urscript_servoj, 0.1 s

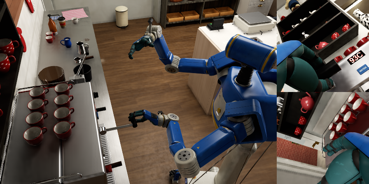R joints 66 31 1 95 -93 72 -80, 579 -25 1634, -23 96 17, 89 28 -37, 96, tips 15 -12 123, 21 106 124, 4 106 125. L joints 65 53 -85 122 -36 -101 105, 617 139 1294, 92 17 -35, -33 -12 -94, 13, tips 15 -35 123, 21 -64 126, 4 -62 125. Torso joints 829. Base. Camera 505 945 2257, 7 -73 -68, -100 -9 0
servoj([1.1487, 0.5329, 0.0128, 1.6522, -1.6210, 1.2553, -1.3886]) # right
rq_move(0) # right
set_thumb([0.015, -0.012, 0.123]) # right
set_index([0.021, 0.106, 0.124]) # right
set_middle([0.004, 0.106, 0.125]) # right
servoj([1.1273, 0.9231, -1.4807, 2.1340, -0.6247, -1.7649, 1.8399]) # left
rq_move(220) # left
set_thumb([0.015, -0.035, 0.123]) # left
set_index([0.021, -0.064, 0.126]) # left
set_middle([0.004, -0.062, 0.125]) # left
set_torso([0.829])
set_base([0.000, 0.000, 0.0000])

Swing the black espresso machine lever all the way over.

servoj([1.1523, 0.5333, 0.0130, 1.6482, -1.6203, 1.2563, -1.3888]) # right
servoj([1.1206, 0.9141, -1.4949, 2.1239, -0.6293, -1.7672, 1.8473]) # left
rq_move(255) # left
set_thumb([0.015, -0.042, 0.121]) # left
set_index([0.021, -0.050, 0.122]) # left
set_middle([0.004, -0.058, 0.123]) # left
set_torso([0.827])
set_base([0.000, 0.000, -0.0002])
